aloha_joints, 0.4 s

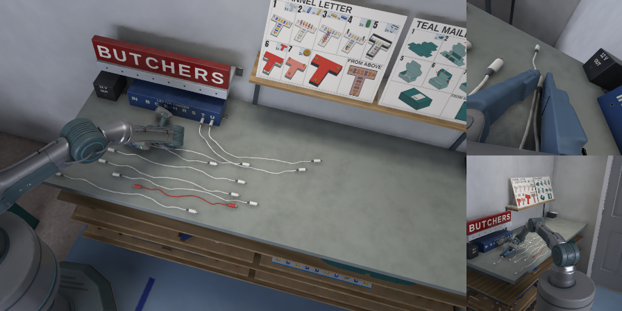R joints 43 78 54 54 99 30, 600 -253 20, 18 92 -34, 98 -13 17, 10. Torso joints 167. Base. Camera -294 -729 1255, 57 1 -82, 12 -99 7
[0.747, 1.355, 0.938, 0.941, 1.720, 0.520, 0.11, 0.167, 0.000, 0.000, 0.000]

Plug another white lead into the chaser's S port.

[0.751, 1.313, 0.964, 0.940, 1.727, 0.530, 0.00, 0.167, 0.000, 0.000, 0.000]
